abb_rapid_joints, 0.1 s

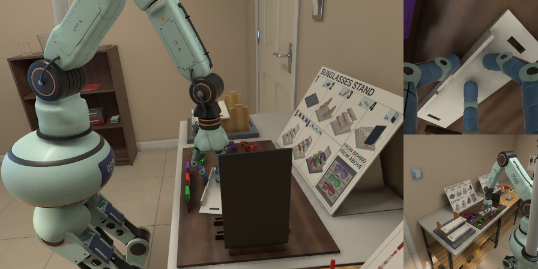R joints 19 34 113 5 26 -19, 408 -151 34, 0 -1 -100, 100 -7 0, 31, tips 0 -23 147, 21 12 147, -21 12 146. Torso joints 276. Base. Camera 386 -872 473, 0 92 -40, 100 -3 -9
MoveAbsJ [19.0,33.5,113.2,5.1,26.0,-19.4], vmax, fine, tool0;
g_MoveTo 31.2;
Set_thumb [0.0,-22.8,146.8];
Set_index [20.9,11.7,146.8];
Set_middle [-20.7,12.1,146.5];
Set_torso [276.3];
Set_base [0.0,0.0,0.0];

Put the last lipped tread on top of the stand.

MoveAbsJ [19.3,33.2,114.5,5.9,24.6,-14.0], vmax, fine, tool0;
g_MoveTo 24.2;
Set_thumb [0.0,-19.8,145.8];
Set_index [16.9,9.7,145.8];
Set_middle [-16.8,10.1,145.5];
Set_base [0.2,0.0,0.0];
